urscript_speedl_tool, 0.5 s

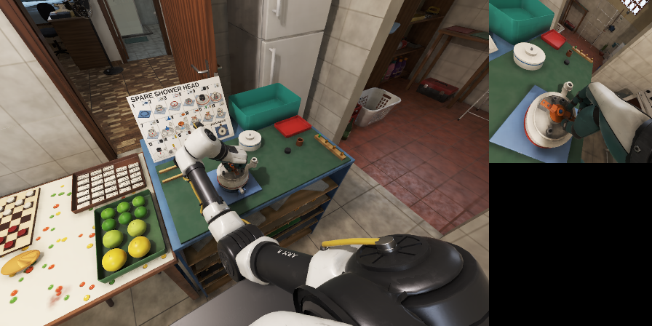R -38 573 509, -2 100 8, 89 -2 45, 12, tips 15 28 124, 15 66 125, 7 44 67, -10 40 59, -22 40 53. Base. Camera 701, 0 73 68, 100 0 0

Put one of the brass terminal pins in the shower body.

speedl(in_tool([0.003, 0.000, -0.040, 0.00, 0.00, 0.00]), a=5)
rq_move(226)
set_thumb([0.000, 0.000, 0.000])
set_index([0.000, 0.000, 0.000])
set_middle([0.000, -0.001, 0.012])
set_ring([0.000, -0.005, 0.011])
set_little([0.002, -0.004, 0.009])
set_base([0.000, 0.000, 0.000])
